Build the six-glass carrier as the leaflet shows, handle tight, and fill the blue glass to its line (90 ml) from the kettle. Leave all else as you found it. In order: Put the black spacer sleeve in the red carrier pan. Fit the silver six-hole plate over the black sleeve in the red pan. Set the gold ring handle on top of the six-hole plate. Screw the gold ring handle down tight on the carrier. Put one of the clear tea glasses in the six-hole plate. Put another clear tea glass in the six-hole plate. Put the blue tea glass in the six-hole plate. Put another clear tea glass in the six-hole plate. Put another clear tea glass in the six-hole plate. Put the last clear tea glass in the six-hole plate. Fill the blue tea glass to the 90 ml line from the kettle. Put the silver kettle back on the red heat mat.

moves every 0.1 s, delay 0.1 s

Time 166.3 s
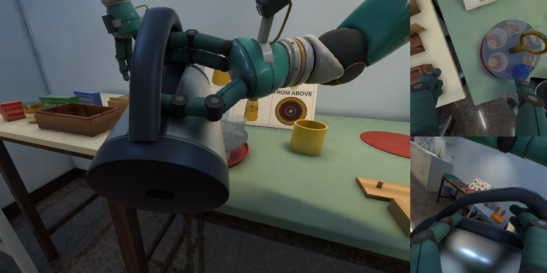C524 R486507303403509476475450583086t500461645i512563647m488565647e590450291 L459513367517597520577500437126t500575646i512426646m488426647e418449288 E498524

R500496501499500500500m500521490
R500496502498500500500
R500495503497500501500
R501494503498500501500m500521491
R501495501499500500500e497494500
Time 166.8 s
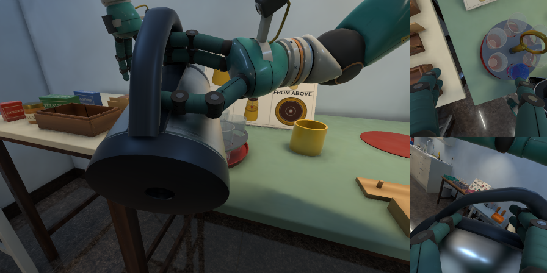C524 R486506304403507476475453585086t500461645i512563647m488564647e590450291 L459513367517597520577500437126t500575646i512426646m488426647e418449288 E498524

hold
R499497499 L500499499
Ri500536481
hold
hold
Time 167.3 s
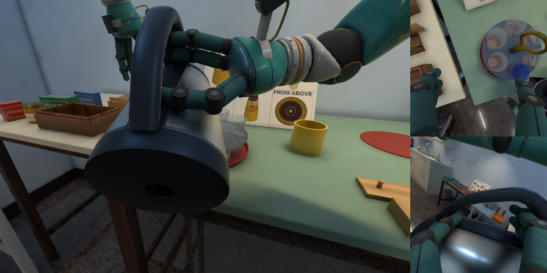C524 R486506304403507476475455586086t500461645i512563647m488564647e589449291 L459513367517597520577500437126t500575646i512426646m488426647e418449288 E498524

R500496500500500500500
R501495502499500500500
R501494502498500500500
R500495502498500500500
hold
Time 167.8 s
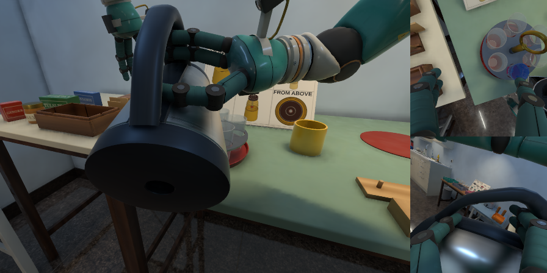C524 R486505305403506476475457587086t500461645i512563647m488564647e588449291 L459512367517597520577500437126t500575646i512426646m488426647e418449288 E498524

Rm500520492
hold
hold
hold
hold
